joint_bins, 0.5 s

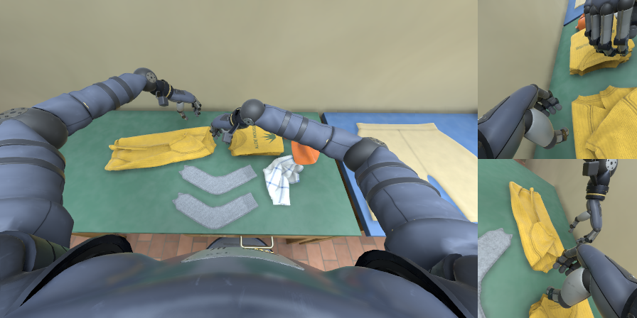R joints 62 17 -76 94 54 -56 15, 521 93 910, 5 7 -100, 51 86 8, 34, tips 15 22 124, 21 71 125, 4 71 125, -12 72 122, -27 74 109. L joints 78 43 -90 65 112 -50 -46, 653 246 903, 0 0 -100, -56 83 0, 34, tips 15 -22 124, 21 -71 125, 4 -71 125, -12 -72 122, -27 -74 109. Torso joints 713. Base. Head 3 58. Camera 119 5 1410, 53 3 -85, 5 -100 0

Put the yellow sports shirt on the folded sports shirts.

118 105 121 97 119 145 120 91 128 128 128 128 128 128 128 128 128 128 128 128 128 128 128 117 106 129 109 125 134 125 90 128 128 128 128 128 128 128 128 128 128 128 128 128 128 128 128 128 128 128 128 128
